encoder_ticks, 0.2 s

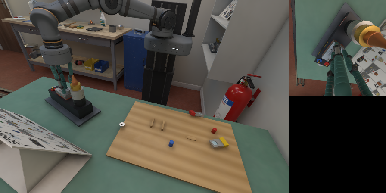R joints -6 52 69 45 -22 78 141, 571 -349 119, 1 0 -100, 49 87 0, 31. Torso joints 889. Base. Camera 1008 124 507, -78 -16 -60, -26 96 8
1979,2641,2833,2560,1802,2930,3657,31,889,0,0,2048

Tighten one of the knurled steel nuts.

2004,2608,2814,2604,1811,2900,3387,37,889,0,0,2048
